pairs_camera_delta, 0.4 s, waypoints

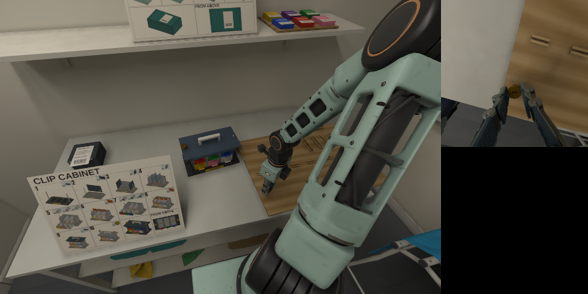R 191 168 765, 1 68 73, 70 -52 48, 25. Base. Head -12 47. Camera 741, 0 -68 -73

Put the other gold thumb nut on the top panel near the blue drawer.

position x=-20 y=-50 z=+5 rotation rx=-0.2 ry=-22.0 rz=-23.4 grip=-25 | base forward=+0 left=+0 turn_left=+0.0
